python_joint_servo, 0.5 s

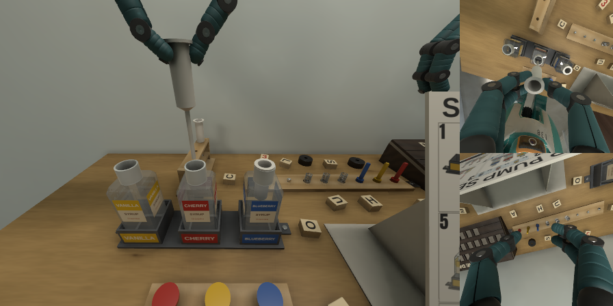R joints 89 87 -68 106 102 -90 -37, 442 -341 265, 1 1 -100, 23 97 1, 48, tips 0 -33 146, 12 32 147, -12 32 147. L joints 114 48 -77 106 -70 92 8, 389 51 304, -2 5 -100, 26 -96 -5, 13, tips 0 15 145, 12 -15 146, -12 -15 146. Torso joints 471. Base. Head 0 30. Camera 198 0 287, 87 0 -50, 0 -100 0
right.servo_j([1.555, 1.512, -1.187, 1.847, 1.784, -1.574, -0.640])
right.gripper.move(0.048)
right.move_thumb(0.000, -0.033, 0.146)
right.move_index(0.012, 0.032, 0.147)
right.move_middle(-0.012, 0.032, 0.147)
left.servo_j([1.987, 0.836, -1.342, 1.857, -1.223, 1.598, 0.137])
left.gripper.move(0.013)
left.move_thumb(0.000, 0.015, 0.145)
left.move_index(0.012, -0.015, 0.146)
left.move_middle(-0.012, -0.015, 0.146)
torso.move(0.471)
base.move(0.000, 0.000, 0.000)
head.move(0.000, 0.519)

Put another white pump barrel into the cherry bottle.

right.servo_j([1.557, 1.513, -1.186, 1.848, 1.785, -1.574, -0.640])
left.servo_j([1.935, 0.815, -1.396, 1.868, -1.276, 1.534, 0.138])
left.gripper.move(0.000)
left.move_thumb(0.000, 0.004, 0.140)
left.move_index(0.012, -0.006, 0.142)
left.move_middle(-0.012, -0.005, 0.142)
head.move(-0.002, 0.519)
